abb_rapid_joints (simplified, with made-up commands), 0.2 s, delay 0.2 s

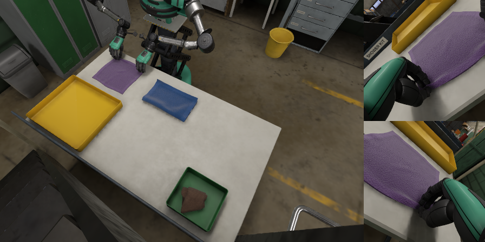R joints 57 56 -86 136 5 -79 85, 411 -109 13, 19 0 -98, 98 4 19, 2, tips 16 42 121, 21 58 124, 4 59 124, -13 56 122, -28 58 109. L joints 63 55 -90 135 7 -74 84, 414 89 14, 19 -4 -98, -97 14 -19, 3, tips 16 -40 122, 21 -58 125, 4 -60 124, -13 -56 122, -28 -58 109. Torso joints 230. Base. Camera 1132 835 1044, -43 -25 -86, -52 85 1
T_ROB_R: MoveAbsJ [57.5,55.8,-85.7,135.8,4.9,-78.8,84.8], v10, fine, tool0;
T_ROB_R: g_MoveTo 1.5;
T_ROB_R: Set_thumb [16.1,41.8,121.3];
T_ROB_R: Set_index [21.0,57.8,124.2];
T_ROB_R: Set_middle [4.2,58.8,124.4];
T_ROB_R: Set_ring [-12.6,55.8,121.5];
T_ROB_R: Set_little [-27.6,57.8,109.2];
T_ROB_L: MoveAbsJ [62.6,54.7,-89.8,134.5,7.2,-73.5,83.6], v10, fine, tool0;
T_ROB_L: g_MoveTo 3.2;
T_ROB_L: Set_thumb [16.4,-40.3,121.9];
T_ROB_L: Set_index [21.0,-57.5,124.7];
T_ROB_L: Set_middle [4.1,-59.6,124.3];
T_ROB_L: Set_ring [-12.5,-56.2,121.9];
T_ROB_L: Set_little [-27.8,-58.2,109.4];
Set_torso [229.6];
Set_base [0.0,0.0,0.0];

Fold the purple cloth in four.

T_ROB_R: MoveAbsJ [60.9,55.7,-81.7,135.5,12.1,-79.3,81.2], v150, fine, tool0;
T_ROB_R: g_MoveTo 0.0;
T_ROB_R: Set_thumb [16.1,48.7,119.3];
T_ROB_R: Set_index [20.5,52.3,122.6];
T_ROB_R: Set_middle [4.2,55.7,123.4];
T_ROB_R: Set_ring [-12.6,54.7,121.5];
T_ROB_R: Set_little [-27.6,57.1,109.2];
T_ROB_L: MoveAbsJ [66.2,54.2,-86.1,133.9,14.8,-74.5,79.9], v150, fine, tool0;
T_ROB_L: g_MoveTo 0.0;
T_ROB_L: Set_thumb [16.4,-48.4,118.8];
T_ROB_L: Set_index [20.4,-51.1,123.0];
T_ROB_L: Set_middle [4.1,-56.9,124.0];
T_ROB_L: Set_ring [-12.5,-54.8,121.9];
T_ROB_L: Set_little [-27.8,-56.7,109.4];
